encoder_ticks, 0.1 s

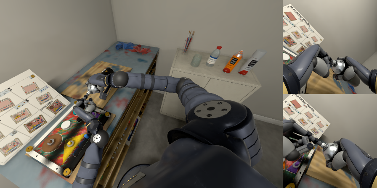R joints 47 46 -53 116 29 -49 38, 587 -107 1073, 41 20 -89, 78 43 46, 32, tips 10 23 122, 19 75 124, 4 65 124, -12 70 121, -28 102 103. L joints 12 4 -51 102 100 48 -19, 543 -57 1097, 76 -65 9, -61 -75 -25, 0, tips 21 -44 81, 17 -50 125, 6 -43 75, -10 -40 66, -22 -39 60. Torso joints 789. Base. Head -40 49. Camera 110 -51 1498, 50 -42 -75, -64 -77 0
2578,2568,1439,3366,2372,1490,2479,32,10,23,122,19,75,124,4,65,124,-12,70,121,-28,102,103,2184,2094,1471,3213,3184,2594,1828,0,21,-44,81,17,-50,125,6,-43,75,-10,-40,66,-22,-39,60,789,0,0,2048,1592,2605

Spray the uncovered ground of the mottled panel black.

2582,2578,1438,3366,2384,1504,2463,17,15,49,116,21,60,122,4,61,122,-12,67,120,-28,102,103,2202,2068,1468,3178,3182,2591,1830,0,22,-44,81,15,-57,126,6,-44,75,-10,-40,66,-22,-39,60,789,0,0,2048,1590,2605
